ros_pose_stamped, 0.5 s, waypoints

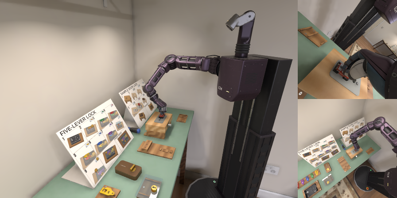R 392 -264 124, 1 0 -100, -82 58 -1, 0, tips 14 34 103, 19 43 104, 5 42 103, -8 34 53, -18 33 48. Base. Camera 728 751 652, -22 -90 -37, -97 24 -2
pose: {position: {x: 0.3919, y: -0.2645, z: 0.1238}, orientation: {x: -0.460, y: 0.888, z: -0.002, w: 0.002}}
gripper: {position: 0.0000}
thumb: {thumb_x: 0.0144, thumb_y: 0.0344, thumb_z: 0.1028}
index: {index_x: 0.0193, index_y: 0.0430, index_z: 0.1036}
middle: {middle_x: 0.0046, middle_y: 0.0420, middle_z: 0.1026}
ring: {ring_x: -0.0082, ring_y: 0.0338, ring_z: 0.0529}
little: {little_x: -0.0178, little_y: 0.0331, little_z: 0.0476}
base: {forward: 0.0000, left: 0.0000, turn_left: 0.000}

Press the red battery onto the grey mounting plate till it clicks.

pose: {position: {x: 0.3919, y: -0.2640, z: 0.1235}, orientation: {x: -0.460, y: 0.888, z: -0.002, w: 0.002}}
gripper: {position: 0.0065}
thumb: {thumb_x: 0.0123, thumb_y: 0.0297, thumb_z: 0.1048}
index: {index_x: 0.0197, index_y: 0.0500, index_z: 0.1058}
middle: {middle_x: 0.0056, middle_y: 0.0482, middle_z: 0.1057}
ring: {ring_x: -0.0082, ring_y: 0.0338, ring_z: 0.0548}
little: {little_x: -0.0178, little_y: 0.0331, little_z: 0.0504}
base: {forward: 0.0000, left: 0.0001, turn_left: 0.000}
